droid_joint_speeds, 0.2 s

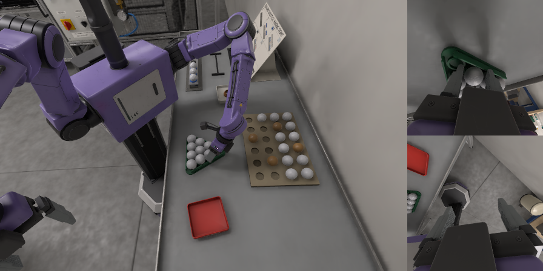R joints 166 -15 -45 96 52 -101 -14, 407 -421 1224, 0 0 -100, 0 -100 0, 94. L joints 122 28 45 107 -25 -63 73, 412 70 921, -26 -25 -93, 20 -96 21, 48. Torso joints 753. Base. Camera 704 -244 1623, -44 41 -80, 74 67 -7

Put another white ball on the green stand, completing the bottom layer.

[0.00, 0.00, 0.00, 0.00, 0.00, 0.00, 0.00, 0.00, 0.14, 0.15, 0.11, -0.04, 0.05, -0.36, -0.35, 0.46, 0.000, 0.000, 0.000, 0.00]
